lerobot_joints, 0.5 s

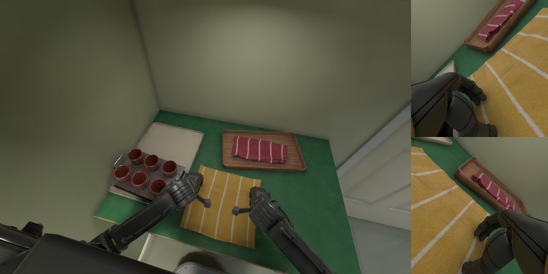R joints 6 26 -49 110 -10 -71 57, 409 -89 12, 2 0 -100, 100 -1 2, 43, tips 12 5 104, 20 61 105, 5 60 106, -8 34 55, -18 33 50. L joints -3 24 -35 112 -8 -66 44, 411 125 12, 2 0 -100, -100 1 -2, 39, tips 12 -5 104, 20 -57 106, 5 -57 105, -9 -34 55, -18 -33 49. Torso joints 818. Base. Head 14 50. Camera 126 19 684, 63 16 -76, 25 -97 0
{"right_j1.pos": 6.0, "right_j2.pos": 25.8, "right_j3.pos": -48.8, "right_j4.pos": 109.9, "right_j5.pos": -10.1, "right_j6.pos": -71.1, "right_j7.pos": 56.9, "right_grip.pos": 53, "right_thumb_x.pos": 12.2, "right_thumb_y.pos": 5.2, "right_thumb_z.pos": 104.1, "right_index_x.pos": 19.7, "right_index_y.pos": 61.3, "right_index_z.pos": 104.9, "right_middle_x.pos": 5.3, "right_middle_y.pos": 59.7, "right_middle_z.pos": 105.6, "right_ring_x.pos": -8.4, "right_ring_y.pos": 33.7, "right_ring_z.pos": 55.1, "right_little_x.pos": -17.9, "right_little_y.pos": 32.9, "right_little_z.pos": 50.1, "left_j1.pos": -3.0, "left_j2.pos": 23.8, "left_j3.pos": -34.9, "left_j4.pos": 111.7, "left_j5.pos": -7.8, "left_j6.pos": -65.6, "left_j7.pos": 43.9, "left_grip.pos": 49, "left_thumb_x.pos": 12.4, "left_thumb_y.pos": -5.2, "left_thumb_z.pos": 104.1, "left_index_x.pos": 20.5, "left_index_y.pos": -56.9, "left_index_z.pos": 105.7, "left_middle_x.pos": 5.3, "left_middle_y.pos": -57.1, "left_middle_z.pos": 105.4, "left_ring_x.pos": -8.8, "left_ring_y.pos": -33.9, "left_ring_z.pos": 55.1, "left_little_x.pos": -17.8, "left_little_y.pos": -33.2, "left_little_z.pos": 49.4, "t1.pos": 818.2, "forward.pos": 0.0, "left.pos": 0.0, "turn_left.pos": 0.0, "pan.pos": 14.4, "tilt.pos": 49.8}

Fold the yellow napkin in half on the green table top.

{"right_j1.pos": 6.0, "right_j2.pos": 25.6, "right_j3.pos": -48.9, "right_j4.pos": 109.4, "right_j5.pos": -9.9, "right_j6.pos": -70.9, "right_j7.pos": 56.9, "right_grip.pos": 25, "right_thumb_x.pos": 13.1, "right_thumb_y.pos": 21.9, "right_thumb_z.pos": 103.3, "right_index_x.pos": 19.7, "right_index_y.pos": 53.8, "right_index_z.pos": 103.7, "right_middle_x.pos": 5.3, "right_middle_y.pos": 51.5, "right_middle_z.pos": 103.4, "right_ring_x.pos": -8.3, "right_ring_y.pos": 33.6, "right_ring_z.pos": 51.8, "right_little_x.pos": -16.9, "right_little_y.pos": 32.9, "right_little_z.pos": 46.5, "left_j1.pos": -3.0, "left_j2.pos": 23.7, "left_j3.pos": -35.0, "left_j4.pos": 111.2, "left_j5.pos": -7.9, "left_j6.pos": -65.4, "left_j7.pos": 43.9, "left_grip.pos": 30, "left_thumb_x.pos": 13.5, "left_thumb_y.pos": -17.3, "left_thumb_z.pos": 104.2, "left_index_x.pos": 19.4, "left_index_y.pos": -50.3, "left_index_z.pos": 104.4, "left_middle_x.pos": 5.3, "left_middle_y.pos": -51.9, "left_middle_z.pos": 104.0, "left_ring_x.pos": -8.8, "left_ring_y.pos": -33.9, "left_ring_z.pos": 53.1, "left_little_x.pos": -17.9, "left_little_y.pos": -33.2, "left_little_z.pos": 48.5, "t1.pos": 817.7, "forward.pos": -0.1, "left.pos": -0.1, "turn_left.pos": 0.0, "pan.pos": 14.4, "tilt.pos": 49.8}
